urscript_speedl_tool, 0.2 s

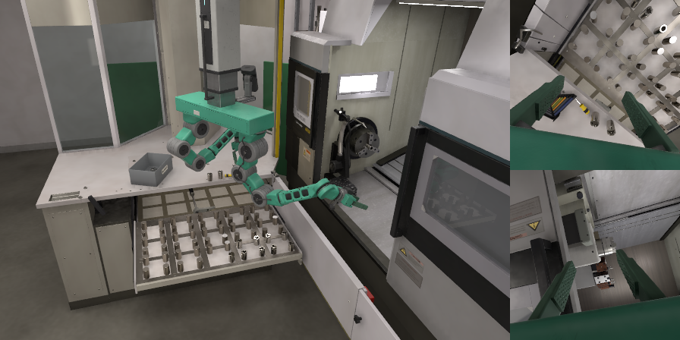R 524 938 1550, 85 47 25, -28 0 96, 70. L -83 1043 2297, 13 99 -1, -72 9 -69, 104. Base. Camera 1497, 0 44 90, 100 0 0

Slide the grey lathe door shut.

speedl(in_tool([-0.005, -0.231, 0.005, -0.01, 0.00, 0.00]), a=5) # right
rq_move(82) # right
speedl(in_tool([0.000, 0.000, 0.000, 0.00, 0.00, 0.00]), a=5) # left
rq_move(0) # left
set_base([0.000, 0.000, 0.00])
